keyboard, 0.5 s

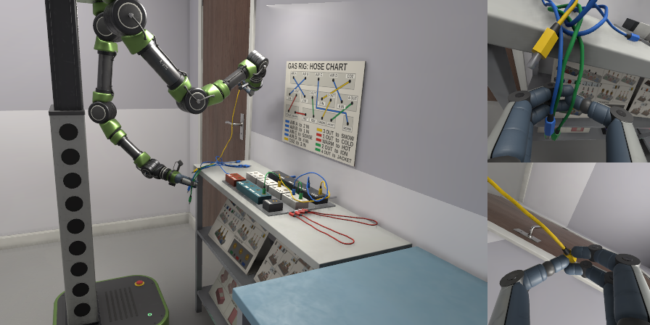R -6 84 1862, -45 23 86, -53 -84 -5, 0, tips 0 -8 130, 12 12 132, -12 0 128. L -204 552 1736, 90 38 24, 32 -19 -93, 0, tips 0 4 129, 12 -2 131, -12 -3 130. Base. Camera 1334, 1 24 97, 100 -3 0

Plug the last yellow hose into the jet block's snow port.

L> d1 r49 e1 j1
